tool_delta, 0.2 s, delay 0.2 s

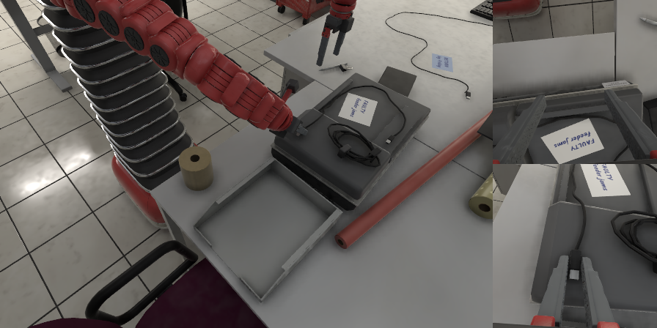R 166 592 572, 51 74 44, 73 -10 -68, 17. L 279 530 844, 0 100 0, 72 0 69, 80. Camera 730, 2 80 60, 100 -2 0

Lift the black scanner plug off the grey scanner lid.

R499501502500500500483 L499500501500500500500
